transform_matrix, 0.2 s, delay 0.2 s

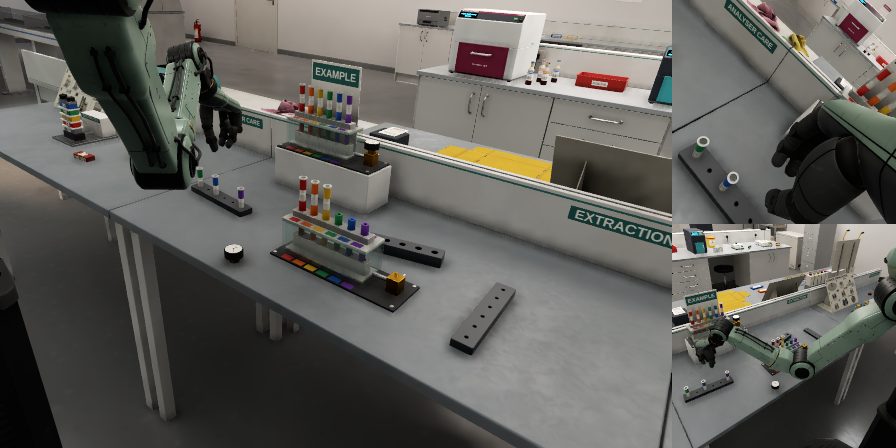R 517 534 183, 0 0 -100, 92 38 0, 26, tips 19 34 148, 31 79 150, 8 79 150, -14 49 79. Base. Camera -93 -591 587, 61 65 -45, 75 -66 5
matrix: -0.383 0.924 -0.001 0.517 0.924 0.383 -0.002 0.534 -0.002 -0.002 -1.000 0.183; gripper: 0.026; thumb: 0.019 0.034 0.148; index: 0.031 0.079 0.150; middle: 0.008 0.079 0.150; ring: -0.014 0.049 0.079
base: 0.000 0.000 0.000

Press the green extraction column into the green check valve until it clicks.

matrix: -0.420 0.908 0.003 0.513 0.908 0.420 -0.001 0.619 -0.003 0.002 -1.000 0.151; index: 0.031 0.080 0.150; ring: -0.013 0.049 0.079
